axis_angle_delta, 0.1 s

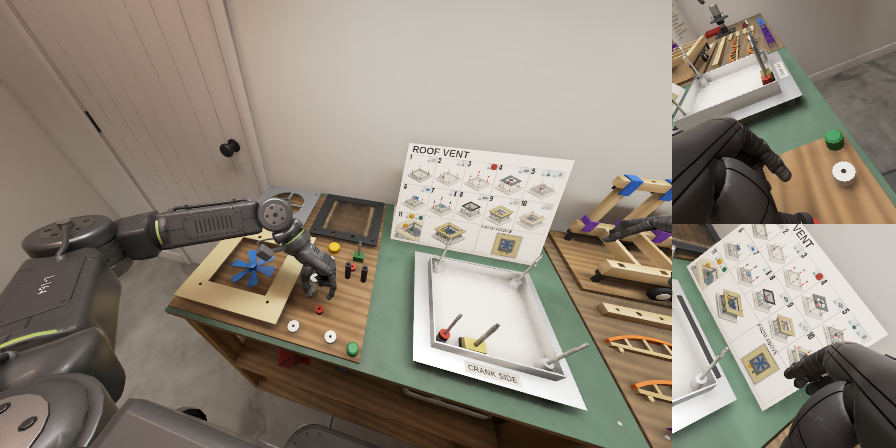R 518 -435 227, 0 0 -100, 90 44 0, 81, tips 13 -10 103, 18 89 104, 3 90 105, -11 90 102, -24 88 86. L 375 126 88, -35 -6 -93, -14 99 -1, 18, tips 13 -18 105, 13 -61 106, 6 -36 62, -8 -34 56, -18 -33 50. Base. Camera 133 22 541, 71 19 -68, 26 -97 0

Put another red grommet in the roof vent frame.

right position: 0.0 0.0 0.0; thumb: 0.0 0.0 0.0; index: 0.0 0.0 0.0; ring: 0.0 0.0 0.0; little: 0.0 0.0 0.0
left position: 0.0 0.4 -1.5; rotation: 0.69 0.04 -0.73 0.6; gripper: 1.8; thumb: 0.0 0.0 0.0; index: 0.0 0.0 0.0; middle: 0.0 0.0 -0.1; little: 0.1 0.0 -0.1
base: 0.0 0.0 0.0
